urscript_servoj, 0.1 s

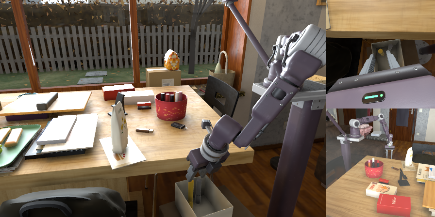R joints -58 80 -27 96 12 24 115, 468 107 736, 10 -45 -89, -98 -22 0, 38. Camera 697 666 1211, -19 -91 -37, -98 21 -1
servoj([-1.0094, 1.3880, -0.4703, 1.6703, 0.2023, 0.4111, 1.9986])
rq_move(167)

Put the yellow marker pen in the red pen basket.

servoj([-1.0118, 1.3916, -0.4712, 1.6672, 0.2020, 0.4135, 2.0004])
rq_move(176)
